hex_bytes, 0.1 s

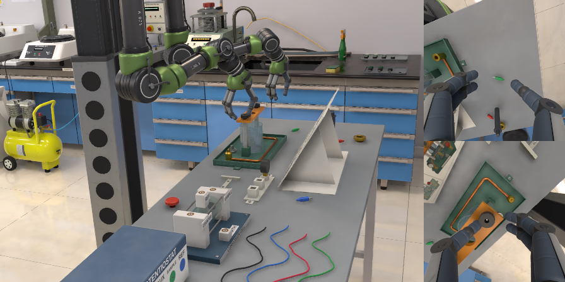R 74 485 1721, 0 100 1, -92 0 -40, 41, tips 0 -31 146, 12 27 147, -12 28 147. L 245 501 2034, 0 100 0, 70 0 71, 56, tips 0 37 145, 12 -36 147, -12 -37 146. Base. Camera 651, -2 32 95, 100 5 0

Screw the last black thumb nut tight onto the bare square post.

81A7767FF800800800B228008008008008008008008008008008008008008008008D1800800800800800800800800800800800800
